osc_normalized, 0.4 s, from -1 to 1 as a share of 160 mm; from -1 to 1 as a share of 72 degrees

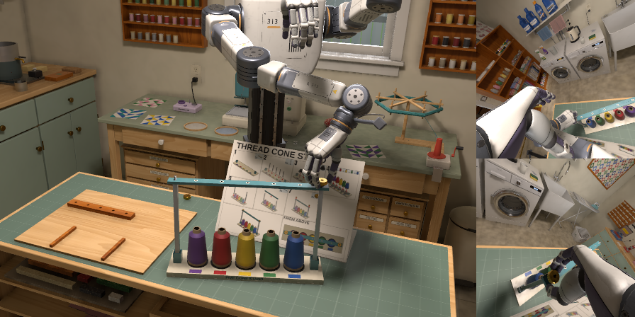R 666 -18 292, 0 0 -100, 37 -93 0, 30, tips 14 24 124, 24 69 125, 6 70 125, -9 40 61, -22 40 55. L 558 -95 635, 0 0 -100, -100 0 0, 96, tips 15 12 123, 21 -106 124, 4 -106 125, -13 -107 122, -28 -104 102. Base. Camera 1734 -420 840, -90 15 -40, 16 99 2

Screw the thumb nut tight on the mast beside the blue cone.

[0.001, -0.002, 0.000, -0.003, -0.001, 0.478, 0.37, 0.000, 0.000, 0.000, 0.000, 0.000, 0.000, 0.000, 0.000, 0.000, -0.006, 0.002, 0.016, 0.001, -0.005, 0.018, 0.000, 0.000, 0.000, 0.000, 0.000, 0.000, -1.00, 0.000, 0.000, 0.000, 0.000, 0.000, 0.000, 0.000, 0.000, 0.000, 0.000, 0.000, 0.000, 0.000, 0.000, 0.000, 0.000, 0.000, 0.000]
